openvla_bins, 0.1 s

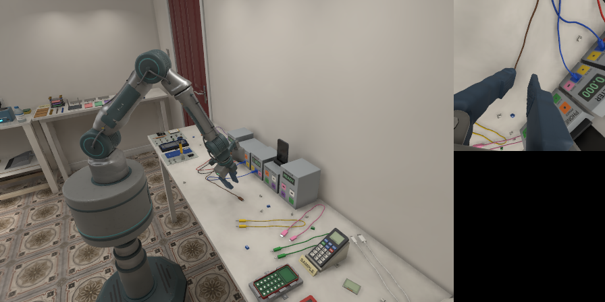R 35 141 1221, 30 67 68, 59 -69 42, 26. Base. Camera 776, -5 -88 -47

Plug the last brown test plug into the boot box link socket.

131 137 124 129 133 131 74 128 128 128
